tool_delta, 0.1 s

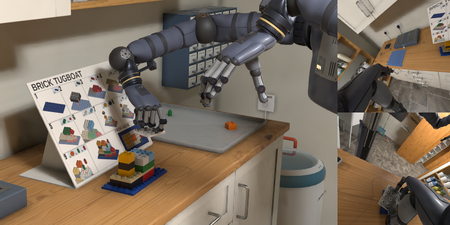R -46 481 1530, 0 100 0, 69 0 -73, 30, tips 16 17 108, 16 78 108, 7 45 63, -10 43 56, -22 41 51. L 132 261 1057, 0 100 0, 98 0 20, 96, tips 15 12 123, 21 -106 124, 4 -106 125, -13 -107 122, -28 -104 102. Camera 589, 1 27 96, 100 -2 0

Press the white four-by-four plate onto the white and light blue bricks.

R453525496501499477485t501511498i501489497m500499500r500499500l500500500 L500500500500500500500
